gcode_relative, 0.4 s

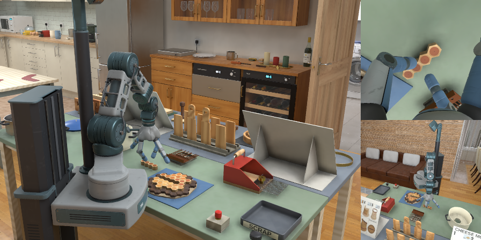R 111 484 53, 0 0 -100, 62 79 0, 28, tips 0 -23 157, 124 0 138, 0 23 157, -124 0 138. Base. Camera 416 -1137 765, -9 95 -31, 100 10 0

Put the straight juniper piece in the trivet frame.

G91 G1 X0.0 Y0.3 Z-23.8 A0.0 B0.0 C0.0 S27.7
